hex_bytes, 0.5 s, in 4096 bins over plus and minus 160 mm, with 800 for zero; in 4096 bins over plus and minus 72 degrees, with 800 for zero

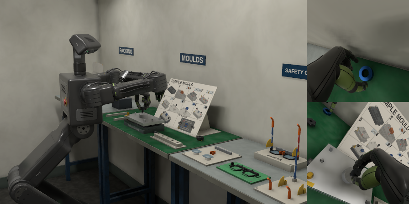R -66 478 2135, 4 100 2, 86 -4 51, 16, tips 14 31 124, 23 62 125, 7 62 125, -11 43 56, -22 42 51. L 62 550 2515, 0 100 0, -19 0 -98, 39, tips 15 -9 124, 15 -84 125, 6 -43 75, -10 -40 66, -21 -39 60. Base. Camera 600, 0 20 98, 100 1 0

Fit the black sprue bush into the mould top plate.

7FE80F85B7A47F8800FC5800800800800800800800800800800800800800800800800800800800800800972800800800800800800800800800800800800800800800800800800
